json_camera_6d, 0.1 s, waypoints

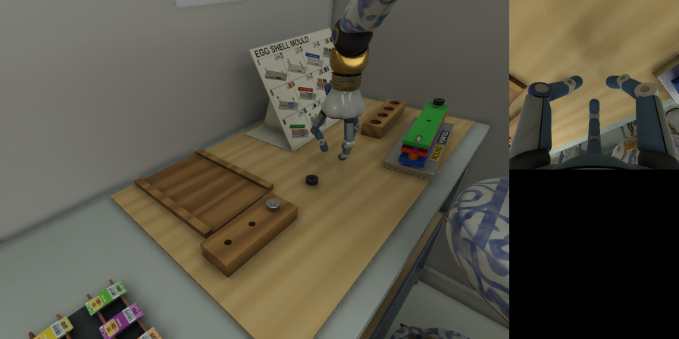R 199 -51 684, 5 83 55, 92 18 -35, 42, tips 0 -29 146, 25 15 146, -25 15 146. Base. Camera 425, -5 -83 -55
{"arm": {"position": [0.199, -0.051, 0.684], "rotation": [0.386, -0.528, 0.757, 0.921, 0.176, -0.346], "gripper": 0.042, "thumb": [0.000, -0.029, 0.146], "index": [0.025, 0.015, 0.146], "middle": [-0.025, 0.015, 0.146]}, "base": [0.000, 0.000, 0.000]}

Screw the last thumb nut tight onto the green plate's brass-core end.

{"arm": {"position": [0.136, -0.016, 0.660], "rotation": [0.111, -0.552, 0.827, 0.993, 0.020, -0.120], "gripper": 0.043, "thumb": [0.000, -0.029, 0.146], "index": [0.025, 0.015, 0.146], "middle": [-0.025, 0.015, 0.146]}, "base": [0.000, 0.000, 0.000]}
